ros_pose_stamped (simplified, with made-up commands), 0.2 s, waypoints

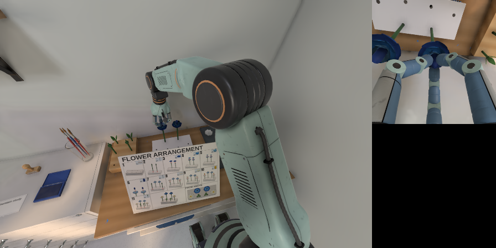R 537 180 1024, 6 7 -100, 42 90 8, 8, tips 0 -11 146, 11 6 146, -11 7 146. Base. Camera 50 187 1509, 66 -20 -72, -28 -96 0
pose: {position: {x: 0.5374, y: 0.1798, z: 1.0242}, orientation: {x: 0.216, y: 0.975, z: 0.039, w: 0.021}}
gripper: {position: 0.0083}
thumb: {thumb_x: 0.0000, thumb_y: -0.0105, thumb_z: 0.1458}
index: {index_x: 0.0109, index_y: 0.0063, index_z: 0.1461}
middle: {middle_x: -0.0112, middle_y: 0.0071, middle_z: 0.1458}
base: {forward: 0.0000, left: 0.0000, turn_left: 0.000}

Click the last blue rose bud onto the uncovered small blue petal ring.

pose: {position: {x: 0.5375, y: 0.1801, z: 1.0266}, orientation: {x: 0.216, y: 0.975, z: 0.037, w: 0.021}}
gripper: {position: 0.0000}
thumb: {thumb_x: 0.0000, thumb_y: -0.0115, thumb_z: 0.1458}
index: {index_x: 0.0119, index_y: 0.0063, index_z: 0.1461}
middle: {middle_x: -0.0122, middle_y: 0.0071, middle_z: 0.1458}
base: {forward: 0.0000, left: 0.0002, turn_left: 0.000}
